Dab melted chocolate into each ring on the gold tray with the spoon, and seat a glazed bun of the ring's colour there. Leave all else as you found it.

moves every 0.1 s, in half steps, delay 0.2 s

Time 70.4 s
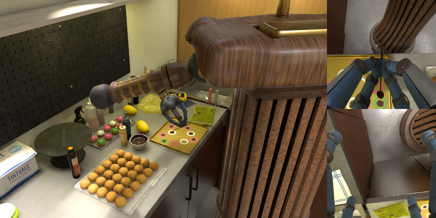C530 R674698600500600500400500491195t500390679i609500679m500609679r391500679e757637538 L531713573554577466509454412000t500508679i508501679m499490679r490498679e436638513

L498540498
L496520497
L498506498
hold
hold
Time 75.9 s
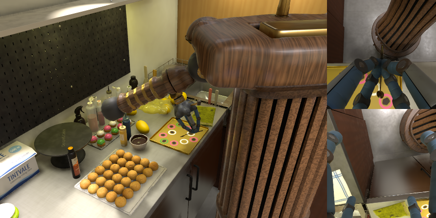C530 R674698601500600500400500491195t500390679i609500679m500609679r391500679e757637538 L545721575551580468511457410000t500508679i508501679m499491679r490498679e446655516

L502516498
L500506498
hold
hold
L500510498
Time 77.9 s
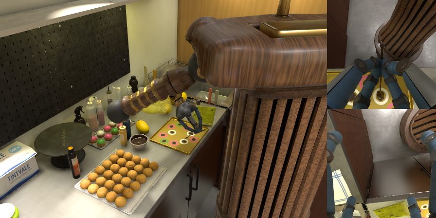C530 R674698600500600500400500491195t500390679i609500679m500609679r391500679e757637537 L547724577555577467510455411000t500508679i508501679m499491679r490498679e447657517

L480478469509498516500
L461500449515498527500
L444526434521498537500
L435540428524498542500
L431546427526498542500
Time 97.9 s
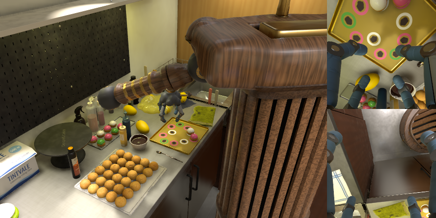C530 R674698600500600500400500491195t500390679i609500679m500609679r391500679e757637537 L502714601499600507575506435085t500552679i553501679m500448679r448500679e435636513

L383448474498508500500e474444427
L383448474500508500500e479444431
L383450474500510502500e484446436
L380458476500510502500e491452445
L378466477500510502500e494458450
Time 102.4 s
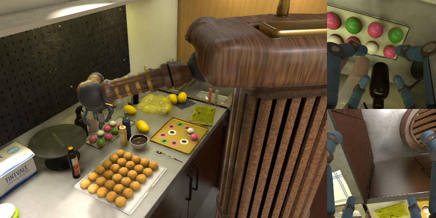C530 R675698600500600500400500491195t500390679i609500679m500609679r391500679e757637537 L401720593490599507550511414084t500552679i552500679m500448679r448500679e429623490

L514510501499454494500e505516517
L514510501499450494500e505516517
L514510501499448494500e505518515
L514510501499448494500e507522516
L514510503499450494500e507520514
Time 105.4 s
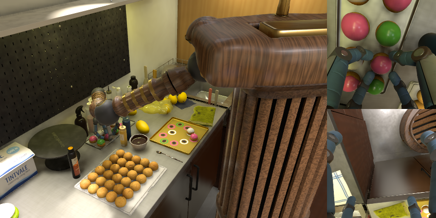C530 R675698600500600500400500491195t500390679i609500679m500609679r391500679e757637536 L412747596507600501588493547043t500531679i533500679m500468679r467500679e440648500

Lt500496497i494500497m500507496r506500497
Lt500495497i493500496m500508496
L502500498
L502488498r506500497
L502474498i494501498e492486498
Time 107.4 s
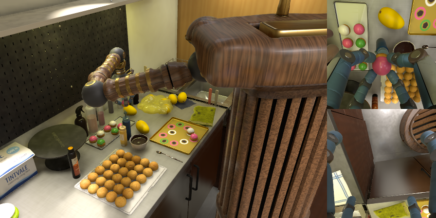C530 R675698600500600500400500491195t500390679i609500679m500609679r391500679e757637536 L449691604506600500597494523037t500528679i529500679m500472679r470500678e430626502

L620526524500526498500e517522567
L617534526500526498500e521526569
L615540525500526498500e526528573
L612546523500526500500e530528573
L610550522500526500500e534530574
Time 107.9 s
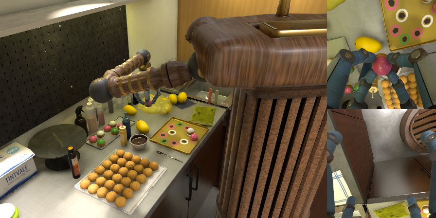C530 R675698600500600500400500491195t500390679i609500679m500609679r391500679e757637536 L482699612506600498600493498037t500528679i529500679m500472679r470500678e435632520

L608556522500526498500i496501498r505501498e540534573
L604560521500526498500e545534570
L602564521502526498500e549534569
L602564523502526498500e553534570
L600564520502526498500e559534569
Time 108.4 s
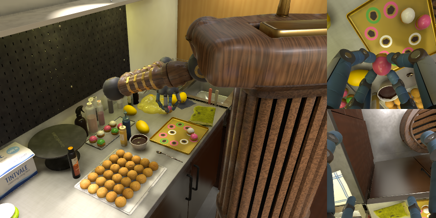C530 R675698600500600500400500491195t500390679i609500679m500609679r391500679e757637536 L512715619506600495596493473037t500528679i529500678m500472679r470501678e447640541

L594568519502524500500e561534563
L573578513502518500500e556536546
L545586507502510498500e544538523
L518574504502504498500
L500556498
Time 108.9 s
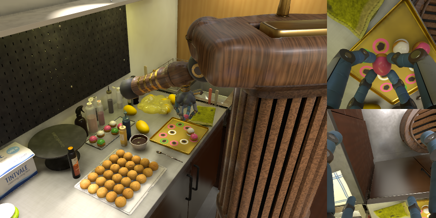C530 R676698600500600500400500491195t500390679i609500679m500609679r391500679e757637536 L536736625504600494588493453037t500528679i529500678m500472679r470501678e462650555

L495536497
L496522497
hold
hold
L498500498
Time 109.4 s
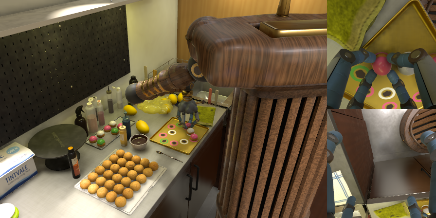C530 R675698600500600500400500491195t500390679i609500679m500609679r391500679e757637536 L538748625505600495588493452037t500528678i529500678m500472679r470501678e464654554

hold
Lt500497499i497501499m500503499r504501499
Lt500499500i499500500m500501500r501500500
L498498498t500501500i501500500m500499500r499500500
Lt500501500i501500500m500499500r499500500
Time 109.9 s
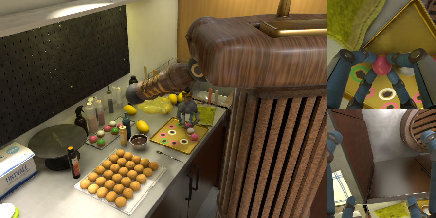C530 R675698600500600500400500491195t500390679i609500679m500609679r391500679e757637536 L538748625505600495588493452037t500528678i529500679m500472679r470501678e464654554

Lt500502500i502500500m500498500r498500500
Lt500503500i503500500m500498500r497500500
L498496498t500507500i506500500m500493500r494500500
L498486498t500511500i511500500m500488500r489500500
L498472498t500515500i515500500m500484500r484500500
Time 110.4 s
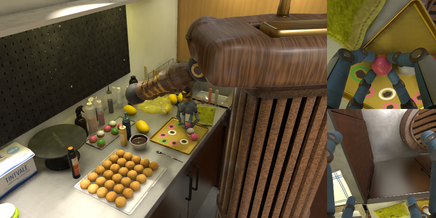C530 R675698600500600500400500491195t500390679i609500679m500609679r391500679e757637536 L538748625505600495588493452043t500532679i532500679m500469679r467501678e464654554

L496450499t500515500i516500500m500484500r484500500e488474510
L488428498r490500500e480464508
L460418494498494500500t500505500m500494500e466462489
L429418490498486500500e453464470
L405428487498482500500e446464454
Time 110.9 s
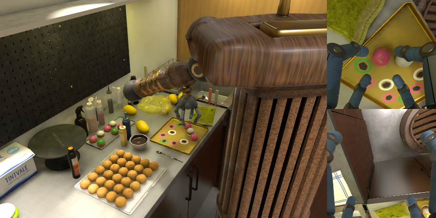C530 R676698600500600500400500491195t500390679i609500679m500609679r391500679e757636536 L536734625505600495588494453082t500551679i551500679m500450679r448501678e458647553

L393440485498480500500e448466447
L389442486498478500500e450466443
L389446484498478502500e456468446
L389448486498480502500e460468447
L389450486498480502500e464466448
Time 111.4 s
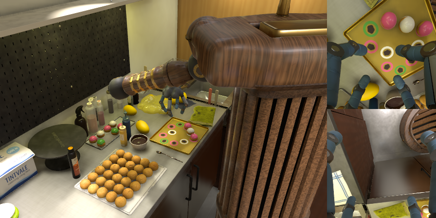C530 R675698600500600500400500491195t500390679i609500679m500609679r391500679e757637536 L508716621506600496595493470084t500552679i552500679m500448679r448501678e443638537

L387452485498478502500e468468449
L385456483500478502500e473470452
L385460485500480502500e476470456
L385462485498480502500e479470461
L381468484498480502500e483474464
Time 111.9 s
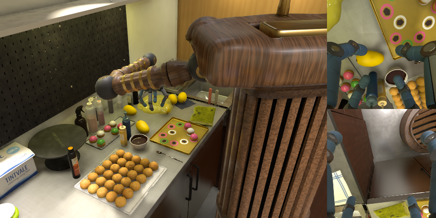C530 R675698600500600500400500491195t500390679i609500679m500609679r391500679e757637536 L476703617506600496599494490084t500552679i552500679m500448679r448501678e434629521

L381474484500480502500e486478467
L381482484500478502500e489480473
L383494483500476502500e492486480
L387520485500476502500e498502489
L396548487500478502500e503512496
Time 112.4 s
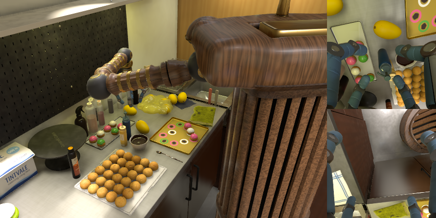C530 R675698600500600500400500491195t500390679i609500679m500609679r391500679e757637536 L443696613507600496599494511084t500552679i552500679m500448679r448501678e431623511

L425580489500488502500
L453604492
L478616496e522552515
L495616497e523552517
L502602498e523548517
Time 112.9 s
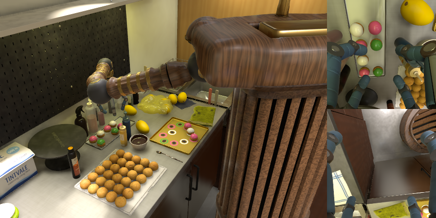C530 R675698600500600500400500491195t500390679i609500679m500609679r391500679e757637536 L421716611508600496597493523085t500552679i552500679m500448679r448501678e434633512

L506582499e519540516
L506556499e514526513
L506532499502500502500
L502512498
hold
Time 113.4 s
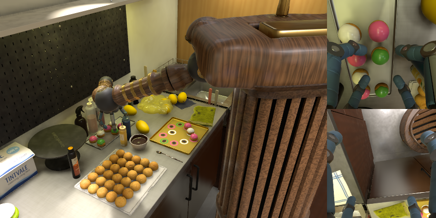C530 R675698600500600500400500491195t500390679i609500679m500609679r391500679e758637536 L420739611507600496597494523085t500552679i552500679m500448679r448501678e438642515

hold
hold
L502504498t500495500i494500500m500506500r505499500
L502512498t500489500i489500500m500512500r510499500
L502524498t500488500i488500500m500513500r511500500
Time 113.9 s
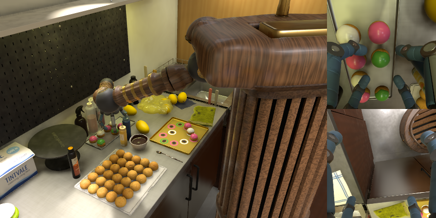C530 R675698600500600500400500491195t500390679i609500679m500609679r391500679e757637536 L420740611506600496597495523084t500552679i552500679m500448679r448500678e438642515

L500530498t500488500i488500500m500513499r511500500
L500524498t500488500i488500500m500513499r511500500
L502514500t500488500i488500500m500513500r511500500
L502506498t500490500i488500500m500510500r512500500
Lt500500499i494500500m500499500r510500500
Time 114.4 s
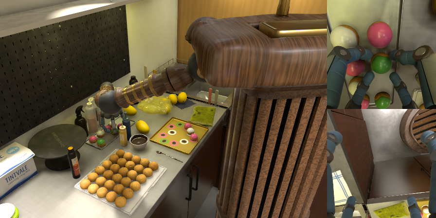C530 R675698600500600500400500491195t500390679i609500679m500609679r391500679e757637536 L420747611506600496597495523046t500533679i535500679m500467679r464500679e440646517

Lt500497498i497500498m500504498r502500499
Lt500494497i493500496m500509496r505500496
hold
L500488498
L500472498m500508497
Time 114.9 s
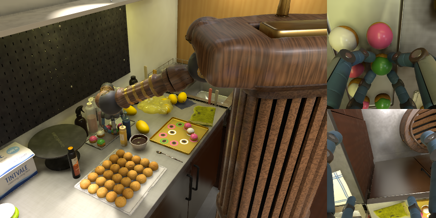C530 R675698600500600500400500491195t500390679i609500679m500609679r391500679e757637536 L420747611506600496597495523041t500530679i530500679m500470679r469500679e441646517

L500444498e485472495
L502420498e479458492
L500394498e476452489
L502378498e476448489
L506372501e477442493
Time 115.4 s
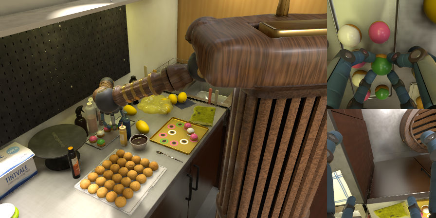C530 R675698600500600500400500491195t500390679i609500679m500609679r391500679e757637536 L421734611506600497597495523039t500529679i530500679m500471679r469500678e436637513

L512372502e480442500
L532382513e484446509
L556400524
L587454534498502500500
L608506540e514516550
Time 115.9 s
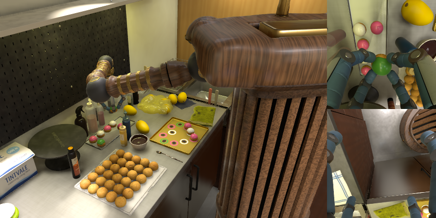C530 R675698600500600500400500491195t500390679i609500679m500609679r391500679e757637536 L425701613505600497597495523038t500528679i530500679m500471679r469500678e431623512

L617536538e518526551
L618542530500502498500e521532547
L620542524e525538546
L618542522500502500500e529538549
L618542520500502500500e530534551
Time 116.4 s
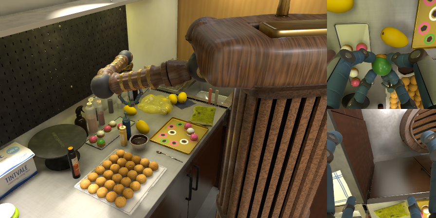C530 R675698600500600500400500491195t500390679i609500679m500609679r391500679e757637536 L455705623506600496597495522038t500528679i530500679m500471679r469500678e435630524

L618542520e532534551
L616542519502502498500e536536552
L619542518e540536553
L617542517500502500500t500497499i493500497m499506498e545534558
L617542517500502500500e551536561
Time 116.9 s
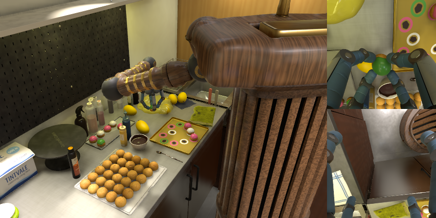C530 R675698600500600500400500491195t500390679i609500679m500609679r391500679e757637536 L488717629506600496598495520037t500528679i530500679m500471679r469500678e445640538

L617544517e554534558
L613548517502502498500e556534554
L589564512e555538542
L560578506e548540526
L528572502
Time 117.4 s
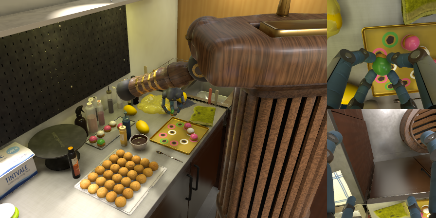C530 R675698600500600500400500491195t500390679i609500679m500609679r391500679e757637536 L520731635506600495598495519037t500528679i529500679m500472679r469500678e459649553

L506558499
L496538497
L496522497
L496510497
hold
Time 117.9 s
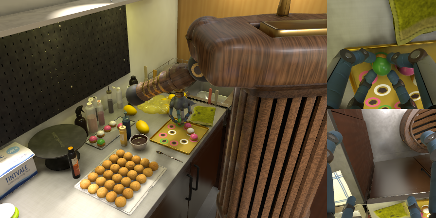C530 R675698600500600500400500491195t500390679i609500679m500609679r391500679e757637536 L526747636506600496598495519037t500528679i529500679m500472679r469500678e465656553

hold
hold
Lt500498500i497500499m500503499r502499500
L498498498t500501500i500500501m500501500r501500500
Li501500500m500499500r499500500
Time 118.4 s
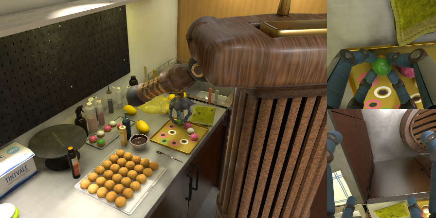C530 R675698600500600500400500491195t500390679i609500679m500609679r391500679e757637536 L526748636506600496598495518037t500528679i529500679m500472679r469500678e465656553

Lt500502500i502500500m500498500r498500500
L498498500t500502500m500497500r498500500
L498494500t500503500i503500500m500497500r497500500
L498484498t500508500i508500500m500491500r492500500
L498472498t500508500i509500500m500491500r492500500e492484509
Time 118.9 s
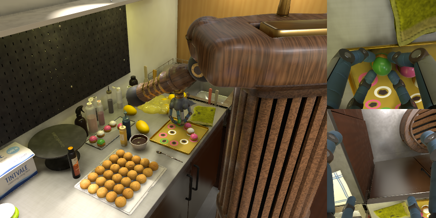C530 R675698600500600500400500491195t500390679i609500679m500609679r391500679e757637536 L526747636506600496598495519043t500531679i531500679m500469679r466501679e465656553

L495448497t500506500r495499500e485472511
L484426499i503500500r499499500
L453422501500498502500
L420428502499494504500e462458488
L395440505499490506500e457456481
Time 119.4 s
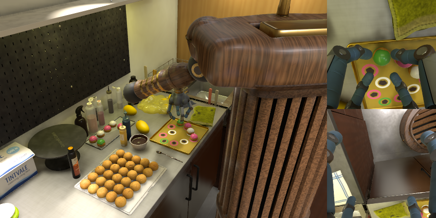C530 R675698600500600500400500491195t500390679i609500679m500609679r391500679e758637536 L523734636506600497598495519061t500540679i540500679m500460679r459500679e459649552

L383454505499490506500e462462476
L379460504499492506500e464466474
L379462504501490506500e466464475
L379472502501490506500e470468476
L378480500500490508500e476472479
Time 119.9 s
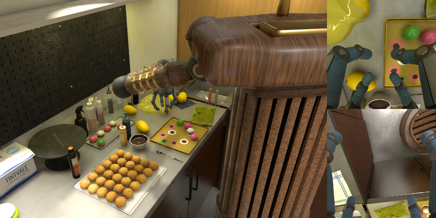C530 R675698600500600500400500491195t500390679i609500679m500609679r391500679e758637536 L493720638501600497596500527061t500540679i540500679m500460679r460500679e448639544

L376492495500490508500e480480478
L377500493500490508500e482484476
L377514492502490509500e487492481
L380524490502490509500e491496484
L380532486501490506500e495500487
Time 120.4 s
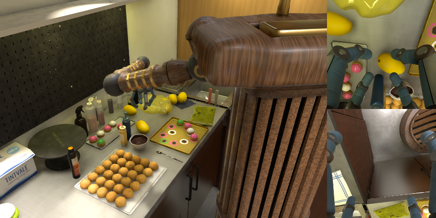C530 R675698600500600500400500491195t500390679i609500679m500609679r391500679e757637536 L458717637495600497593506536061t500540679i540500679m500460679r460500679e441633537

L383536484501490506500e499506494
L387542485502490509500e502508498
L393546485502492509500e507512507
L417552487501494506500e513516515
L449558492501496504500e519524518
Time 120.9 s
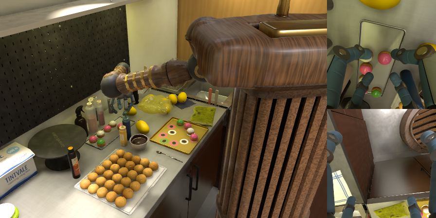C530 R675698600500600500400500491195t500390679i609500679m500609679r391500679e757637536 L425728634489599497589511545061t500540679i540500679m500460679r460500679e441635534

L478548496e517524516
L494532499e512514511
L502514498
L505502497502500502500
hold
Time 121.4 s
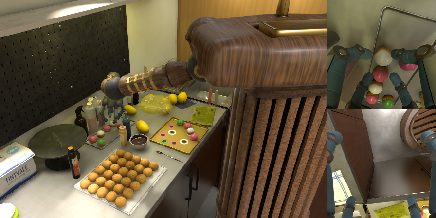C530 R675698600500600500400500491195t500390679i609500679m500609679r391500679e757637536 L414740632487599496587513547061t500540679i540500679m500460679r460500679e444639537

hold
L502506498
L502514498
L500524498
L500528498
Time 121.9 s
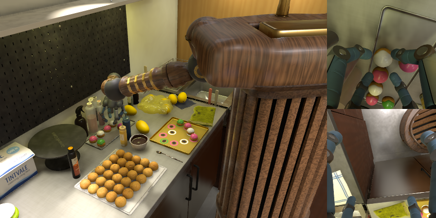C530 R675698600500600500400500491195t500390679i609500679m500609679r391500679e758637536 L414741632487599497587513547061t500540679i540500679m500460679r460500679e444640537

L500524498
L502516498
hold
hold
hold
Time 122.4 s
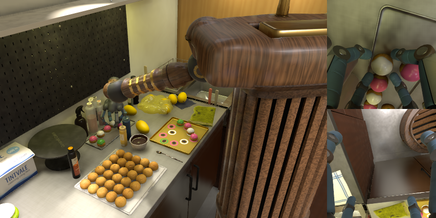C530 R675698600500600500400500491195t500390679i609500679m500609679r391500679e758637536 L414748632487599497587513547061t500540679i540500679m500460679r460500679e447643538

hold
hold
L498498498
hold
hold
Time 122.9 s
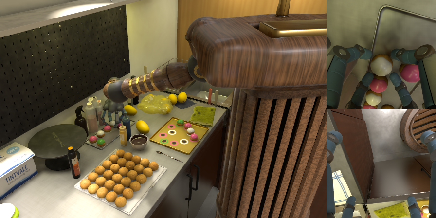C530 R675698600500600500400500491195t500390679i609500679m500609679r391500679e757637536 L414748632487599497587513547061t500540679i540500679m500460679r460500679e447643538

hold
Lt500494500i494500500m500506500r505500501
Lt500488500i488500500m500512500r511500501
Lt500487500i487500500m500513500r512500500
L503498496t500499499i497501498m500502499r503500499
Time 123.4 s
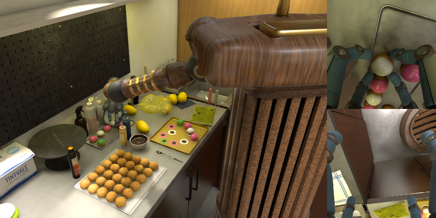C530 R675698600500600500400500491195t500390679i609500679m500609679r391500679e757637536 L414748632487599497587513547055t500537679i538500680m500462679r462500679e447643538

Lt500499497i495501496m500504496r504500496
hold
Li496501498m500503498r503500498
L500496498i498500499
hold
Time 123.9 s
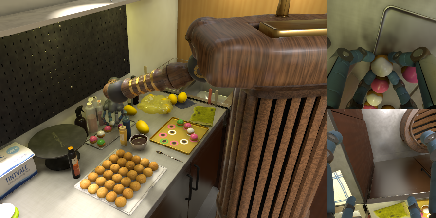C530 R675698600500600500400500491195t500390679i609500679m500609679r391500679e757637536 L414748632487599497587513547044t500532678i531500677m500469678r468500678e446643538

Lm499502499
hold
L500492498
L500480498
L502456498i498501499m499502500e488478498
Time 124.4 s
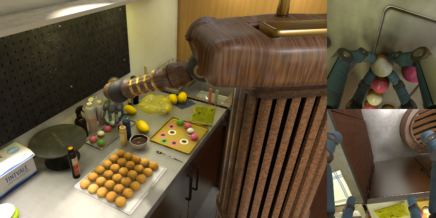C530 R675698600500600500400500491195t500390679i609500679m500609679r391500679e758637536 L414748632487599497587513547044t500531678i531500677m500469677r467500678e446643538

L507432497e479466492
L531418498e478466487
L569418500m498502499e481472484
L600428502e487480491
L616442503e497490504
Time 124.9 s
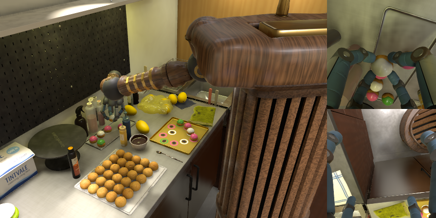C530 R675698600500600500400500491195t500390679i609500679m500609679r391500679e757637536 L419732632486599497587513547043t500531678i530500677m500469678r467500678e440635532

L622452502e504496513
L625460499e506498520
L626470491e508504520
L629480485e514512521
L629496477e518522520
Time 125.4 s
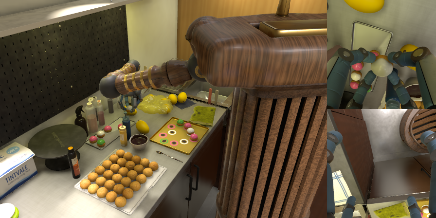C530 R675698600500600500400500491195t500390679i609500679m500609679r391500679e757637536 L451718632486599498587514547043t500531678i530500677m499469678r467500678e440634533

L627510468r502500499e521530518
L622524461e524538515
L617534456i498500499e526540513
L612542451m500501500r503500499e530546512
L610546451e533548511
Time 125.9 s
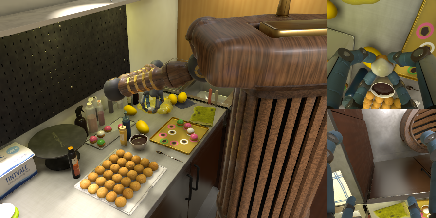C530 R675698600500600500400500491195t500390679i609500679m500609679r391500679e757637536 L485720625486599497587513547043t500531678i530500677m499469678r467500678e445642536

L597558456e536550511
L572576466m499502499e535550507
L543580478e530542502
L518568489e522530500
L503550496e517524495
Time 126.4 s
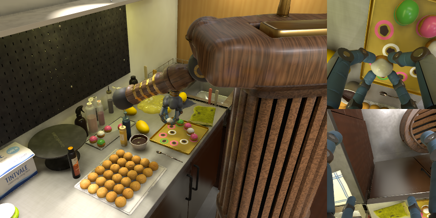C530 R675698600500600500400500491195t500390679i609500679m500609679r391500679e757637536 L511737614486599497587514547043t500531677i530500677m499469678r467500678e454655537

L498532498e516526491
L498516498e512520492
Le507510497
L498498498
hold
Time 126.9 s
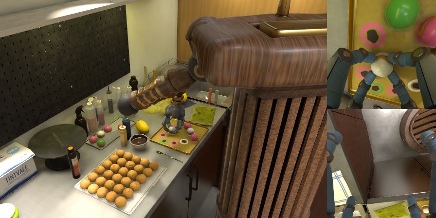C530 R675698600500600500400500491195t500390679i609500679m500609679r391500679e757637536 L512748613487599497587513547043t500531677i530500677m499469678r467500678e457660535

hold
hold
hold
L498500500m500502500
hold
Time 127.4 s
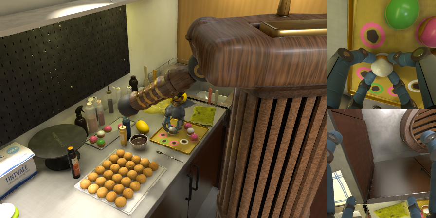C530 R675698600500600500400500491195t500390679i609500679m500609679r391500679e757637536 L512748613487599497587513547043t500531677i530500677m499469678r467500678e457660535

hold
hold
L498498498t500499500i499500500m500501500r501500500
L498496498t500501500i499500500m500500499r499500500
Li501500500m500499500
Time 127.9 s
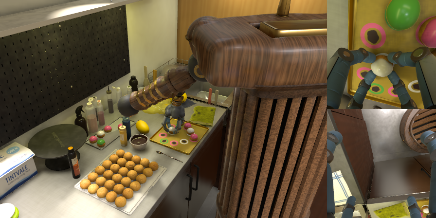C530 R675698600500600500400500491195t500390679i609500679m500609679r391500679e757637536 L512748613487599497587513547043t500531677i530500677m499469678r468500678e457660535

Lt500502500i502500500m500498500r498500500
Lt500502500i503500500m500497500r498500500
L498496498t500504500i505500500m500495500r496500500
L498486498t500510500i511500501m500489500r490500500
L498472498t500515501i517500502m500485501r485500501
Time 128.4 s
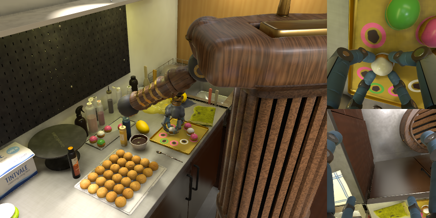C530 R675698600500600500400500491195t500390679i609500679m500609679r391500679e757637536 L512748613487599497587513547048t500534678i532500677m499466678r465500678e457660535

L496450499t500514501i516500502m500485501r486500501
L489432504500502500500t500509501e482470511
L460426516500512498500e468452508
L429430530499524496500e459442500
L404444542499532494500e458438496
